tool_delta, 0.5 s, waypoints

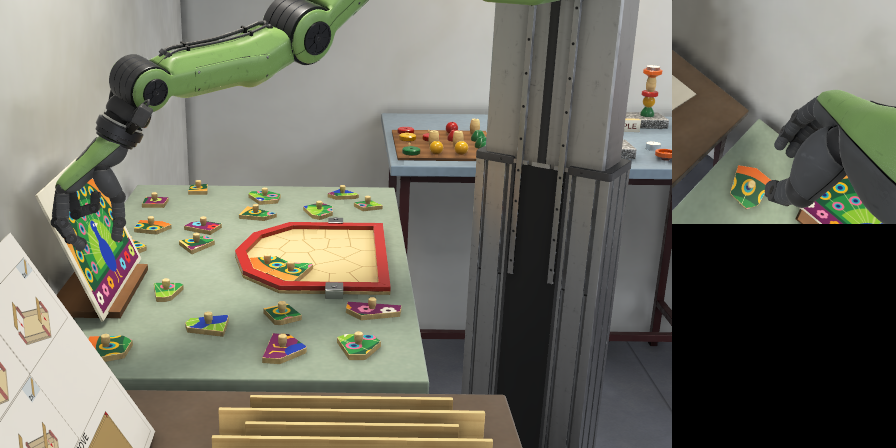R -330 444 1178, 18 98 -9, -97 17 -19, 35, tips 15 22 124, 24 72 125, 7 72 125, -10 40 66. Base. Camera 1404, 0 34 94, 100 -1 0

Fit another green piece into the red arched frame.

R485520614500500500499t500500500i499500500r500500500 B500500500
